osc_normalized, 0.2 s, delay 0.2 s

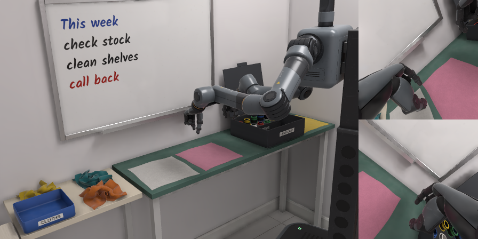R 472 89 171, 3 -1 -100, 96 -29 3, 22, tips 17 20 123, 26 73 125, 6 44 75, -13 40 67. L 515 352 173, 3 -1 -100, -92 40 -4, 20, tips 17 -21 124, 26 -71 125, 6 -44 75, -13 -40 67. Base. Camera -432 1657 740, 59 -74 -30, -79 -61 -5

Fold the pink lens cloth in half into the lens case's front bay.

[0.000, -0.008, 0.001, 0.000, 0.000, 0.000, 0.53, 0.000, 0.000, 0.000, 0.000, 0.000, 0.000, 0.000, 0.000, 0.000, 0.000, 0.000, 0.000, 0.071, -0.116, 0.003, 0.004, 0.004, -0.060, 0.59, 0.000, 0.000, 0.000, 0.000, 0.000, 0.000, 0.000, 0.000, 0.000, 0.000, 0.000, 0.000, 0.000, 0.000, 0.054]
